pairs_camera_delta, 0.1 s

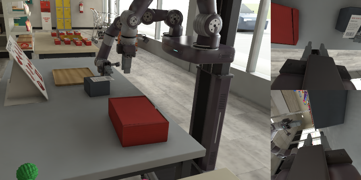R -141 -82 1355, 36 43 -83, -10 90 42, 30. L -43 -96 1101, -9 88 46, -30 -47 83, 30. Base. Camera 472, 4 -94 -34

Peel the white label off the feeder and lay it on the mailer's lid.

R: position x=+5 y=+5 z=-11 rotation rx=+0.1 ry=+0.2 rz=+0.1 | L: position x=+0 y=+0 z=+0 rotation rx=+0.1 ry=+0.0 rz=+0.0 | base forward=+0 left=+0 turn_left=+0.0
